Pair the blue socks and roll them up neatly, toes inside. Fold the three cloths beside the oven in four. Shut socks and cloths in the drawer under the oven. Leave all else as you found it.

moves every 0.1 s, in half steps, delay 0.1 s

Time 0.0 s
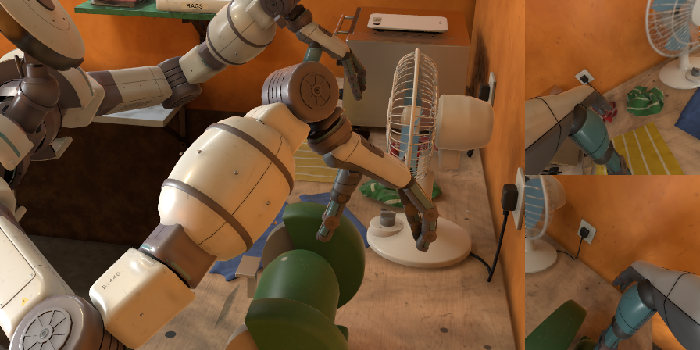C524 R541628498500600500600500494119t521486652i530630654m506630655e443635434 L538633681499600500400499506119t522514652i530370654m506370654e441647739

hold
E510499
E534496
E567492
E599488
E620485
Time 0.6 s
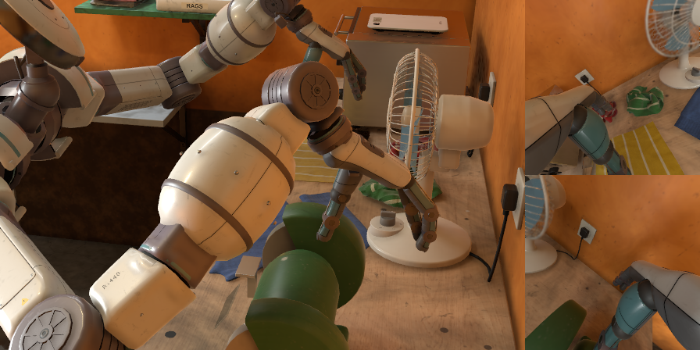C524 R541628498500600500600500494119t521486652i530630654m506630655e443635434 L538633681499600500400499506119t522514652i530370654m506370654e441647739

E626485
E615486
E589489
E553493
hold
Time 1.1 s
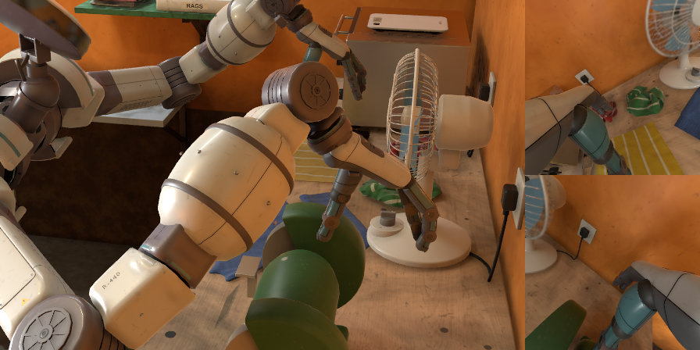C524 R541628498500600500600500494119t521486652i530630654m506630655e443635434 L538633681499600500400499506119t522514652i530370654m506370654e441647739

hold
hold
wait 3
R500498500 L500498500
R500492500e499492498 L500492500e503498497
R498480501e497480500 L500482500e505492493
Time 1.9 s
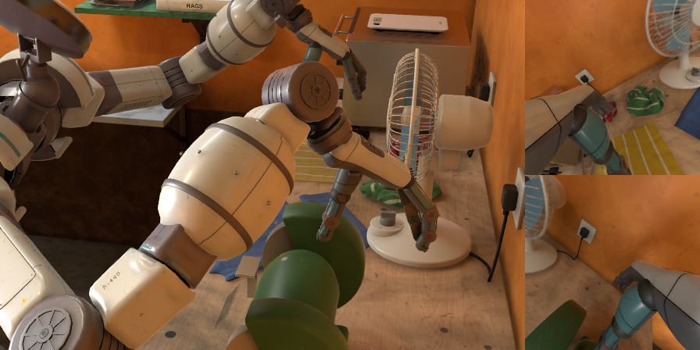C524 R541627498500600500600500494119t521486652i530630654m506630655e443634434 L539632681499600500400499506119t522514652i530370654m506370654e441647738

R497468500e494468499 L498470501e504482492
R497460500e493458501 L497460500e504474492
R500454500e497454503 L499452498e507470489
R500448500e498452504 L500448500e508466488
R500452500e497452503 L500452500e505462491
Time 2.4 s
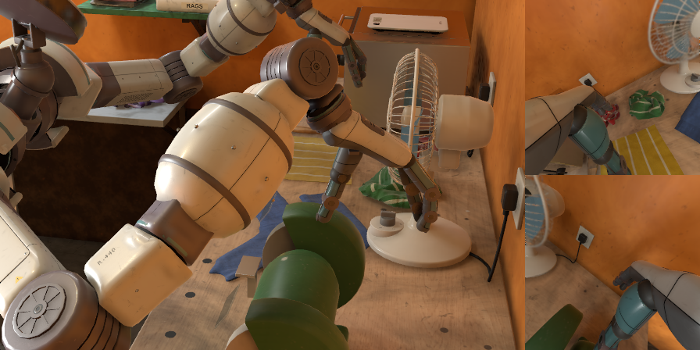C524 R541617498500600500600500494119t521486652i530630654m506630655e442623435 L538622681499600500400499506119t522514652i530370654m506370654e443639736

R500454500e496454501 L502454499e502462493
R500456500500500497500e496454501 L500456500502500499500e501462494
R500456500e496456501 L500456500e499464496
R500456500e497454503 L500456500e501462494
R501456502500500500500e497452503 L500456500e501462494
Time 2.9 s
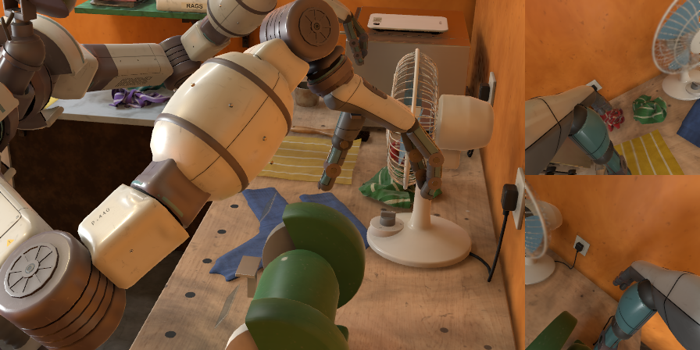C524 R541603498501600500600499494119t521486652i530630654m506630655e441610435 L538608681500600501400500506119t522514652i530370654m506370654e444629734

R500456500e497452503 L500456500e499462496
R500456500e496454501 L500456500499500498500e499460496
R500456500e496454501 L500456500e499462496
R500458500e496456501 L500458500e501462494
R500460500e494456502 L500460500e499462496
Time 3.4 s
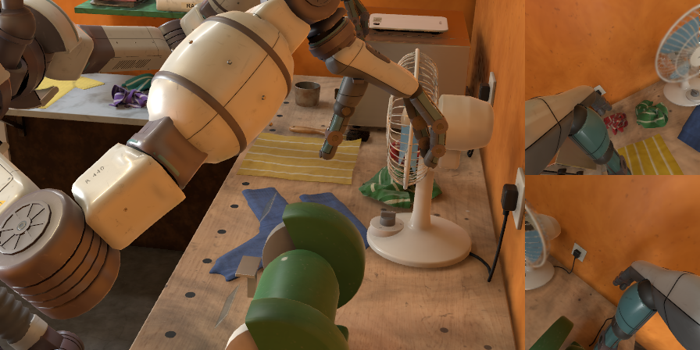C524 R541592498501600500600499494119t521486652i530630654m506630655e440597436 L538597681500600500400500506119t522514652i530370654m506370654e444618732

R500460500e493456501 L500460500e499460496
R500460500e494456502 L500460500e499462496
R500464500e493458501 L500464500e498464494
R500466500e491456502 L500466500e497464493
R502468499e488456502 L502468499e493462495
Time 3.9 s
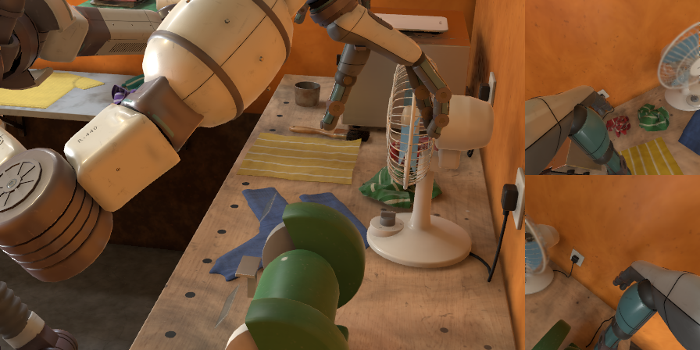C524 R541581498501600500600499494119t521486652i530630654m506630655e438585437 L538586681500600500400500506119t522514652i530370654m506370654e443608731

R502478499e487458500 L502476499501500502500e491466495
R502494499e490476500 Le495482494
R502502499501500502500 L501502502
L503506500
R501496502500500500500
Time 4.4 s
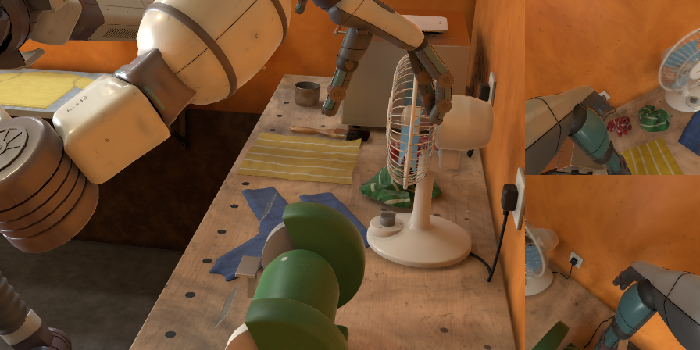C524 R541579498500600500600500494119t521486652i530630654m506630655e436580437 L538584681499600501400499506119t522514652i530370654m506370654e442604730

hold
hold
hold
B497504498
L500500500 B492510495
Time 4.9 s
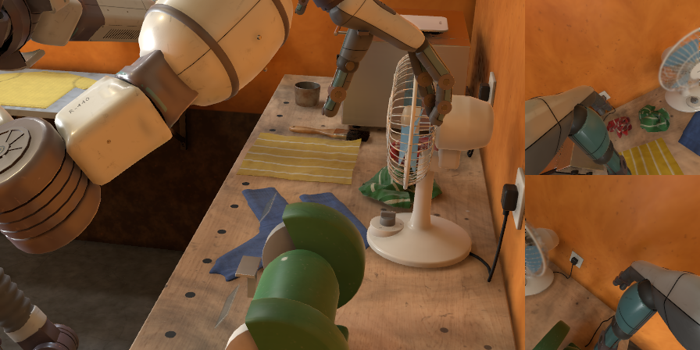C524 R541578498500600500600500494119t521486652i530630654m506630655e436580437 L539583681500600501400500506119t522514652i530370654m506370654e442604730

B487516492
B483522490
B479527488
B475530486
B473533485
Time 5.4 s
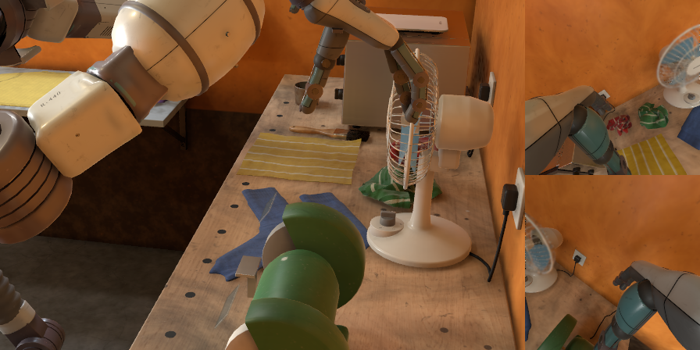C524 R530578503500600500600500490119t521486652i530630654m506630655e421580447 L534583686500600501400499509119t522514652i530370654m506370654e438604740

B472535484
B472535483
B473534484
B475533485
B477530486
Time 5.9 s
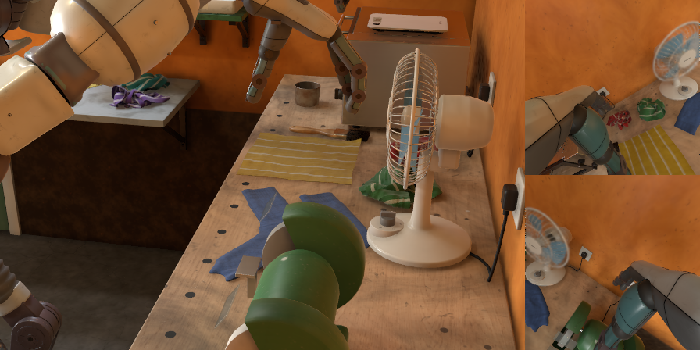C524 R510578513500600500599500484119t521486652i530630654m506630655e399580463 L526583695500600501401500515119t522514652i530370654m506370654e434604754

B480525488
B484519491
B489513494
B494507496
hold
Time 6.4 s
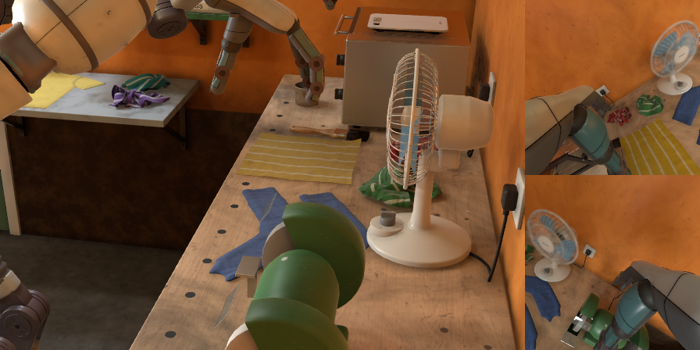C524 R499578519500600500598500480119t521486652i530630654m506630655e388580471 L521583700500600500402500519119t522514652i530370654m506370654e432604761

hold
hold
hold
hold
E499501
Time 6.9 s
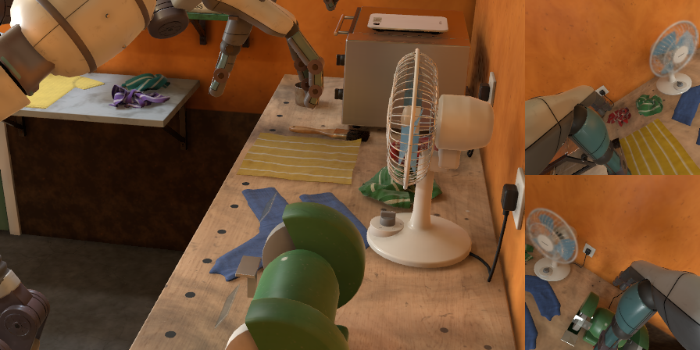C524 R500578518500600500598500480119t521486652i530630654m506630655e388580471 L522583699500600501402500519119t522514652i530370654m506370654e432604761

R500500500 E485502
E458505
E423509
E393513
E375515
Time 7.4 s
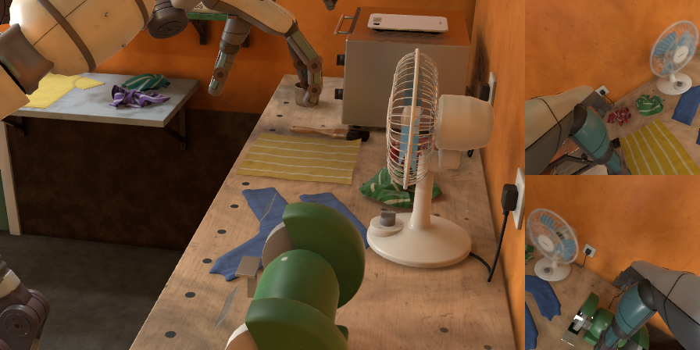C524 R500578518500600500598500480119t521486652i530630654m506630655e388580471 L522583699500600501402500519119t522514652i530370654m506370654e432604761

E373515
E387513
E415510
hold
hold
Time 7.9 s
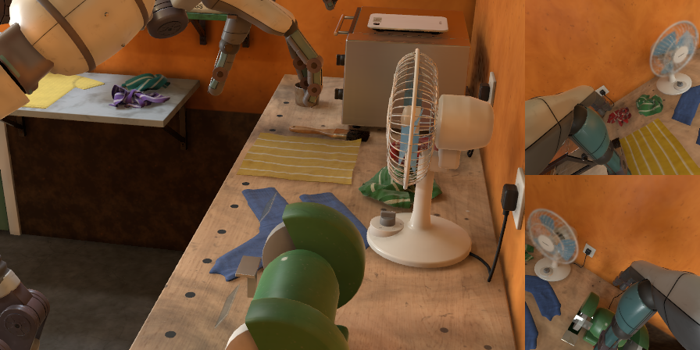C524 R499578518500600500598500480119t521486652i530630654m506630655e388580471 L522583699500600501402500519119t522514652i530370654m506370654e432604761

hold
hold
hold
hold
hold
R503502512t500502501i500498501m500498500 L501506490t500498501i500502501m500502500
